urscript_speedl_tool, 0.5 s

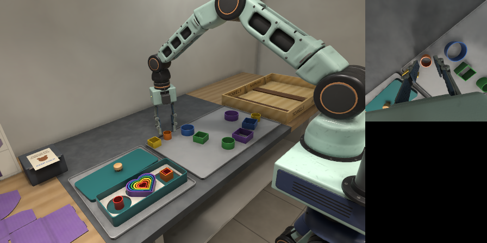R -95 481 916, 1 100 0, 94 -1 34, 48. Base. Camera 535, -2 44 90, 100 6 0

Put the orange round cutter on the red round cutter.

speedl(in_tool([0.001, 0.000, 0.028, 0.00, 0.00, 0.00]), a=5)
rq_move(203)
set_base([0.000, 0.000, 0.000])
